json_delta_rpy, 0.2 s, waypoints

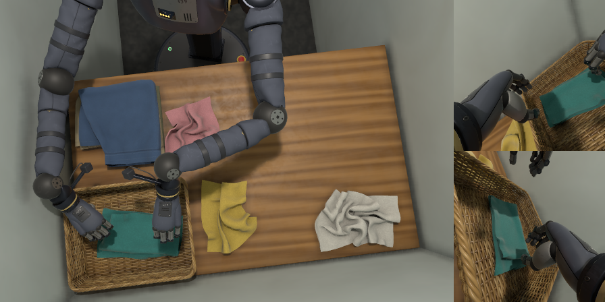R 763 -149 114, 30 6 -95, 52 83 22, 29, tips 15 26 124, 21 70 125, 4 71 125, -12 70 121, -28 73 109. L 725 52 192, 32 -4 -95, -95 -8 -31, 50, tips 14 -14 124, 21 -79 125, 4 -79 125, -13 -80 122, -28 -81 109. Base. Camera 579 216 1169, -9 -1 -100, -15 99 0

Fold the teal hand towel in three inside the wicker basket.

{"right": {"position": {"x": 0.0, "y": 0.0, "z": -45.0}, "rotation": {"roll": -1.9, "pitch": -0.7, "yaw": 4.5}, "thumb": {"thumb_x": -0.5, "thumb_y": -2.8, "thumb_z": 0.1}, "index": {"index_x": 0.0, "index_y": -1.0, "index_z": 1.0}, "middle": {"middle_x": 0.0, "middle_y": -1.6, "middle_z": -0.2}, "ring": {"ring_x": 0.0, "ring_y": -0.1, "ring_z": 0.0}, "little": {"little_x": 0.0, "little_y": -1.3, "little_z": 0.0}}, "left": {"position": {"x": -0.4, "y": 0.8, "z": 0.2}, "thumb": {"thumb_x": 0.1, "thumb_y": 0.2, "thumb_z": 0.0}, "index": {"index_x": 0.0, "index_y": -0.2, "index_z": 0.0}, "middle": {"middle_x": 0.0, "middle_y": -0.1, "middle_z": 0.0}, "ring": {"ring_x": 0.0, "ring_y": -0.2, "ring_z": 0.0}, "little": {"little_x": 0.0, "little_y": -0.2, "little_z": 0.0}}, "base": {"forward": -0.3, "left": 0.0, "turn_left": 0.0}}
